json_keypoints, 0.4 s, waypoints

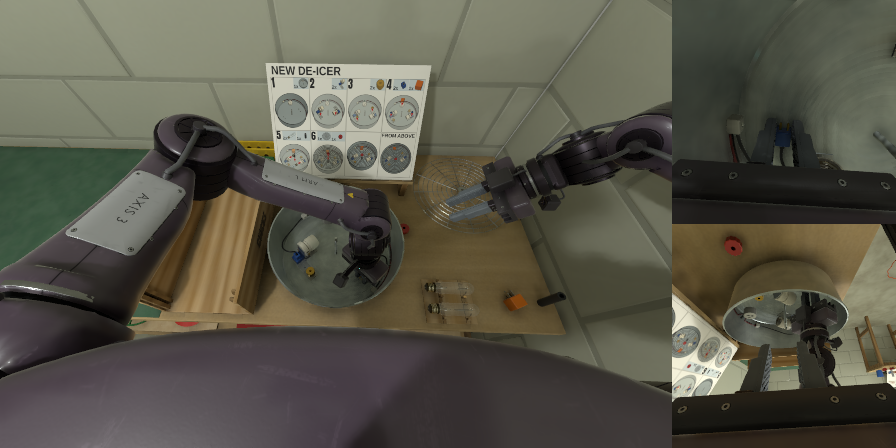R 425 -239 250, 0 71 -71, -100 1 0, 28. L 353 -65 19, -4 -3 -100, 71 71 -5, 17. Base. Camera 123 -1 682, 51 2 -86, 3 -100 0
{"right": {"points": [424.4, -323.9, 334.4, 448.7, -239.0, 249.7, 400.9, -238.7, 249.8]}, "left": {"points": [357.8, -60.5, 138.7, 366.1, -51.7, 18.0, 340.2, -77.6, 19.8]}, "base": [0.0, 0.0, 0.000]}

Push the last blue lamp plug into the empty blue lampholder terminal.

{"right": {"points": [424.4, -324.1, 334.3, 448.7, -239.2, 249.6, 401.0, -238.9, 249.7]}, "left": {"points": [357.9, -56.5, 160.8, 360.3, -57.7, 40.4, 345.8, -71.4, 41.9]}, "base": [-0.1, -0.1, 0.000]}
